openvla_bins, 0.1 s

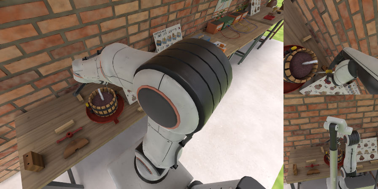R -235 -83 755, 33 29 90, -66 -61 44, 0, tips 22 52 176, 23 84 178, 9 64 89, -15 60 80, -31 60 72. Base. Camera 862, 0 -63 -77

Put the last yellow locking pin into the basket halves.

136 121 139 127 130 131 0 128 128 128 128 128 128 128 128 128 128 128 128 128 128 128 128 128 128
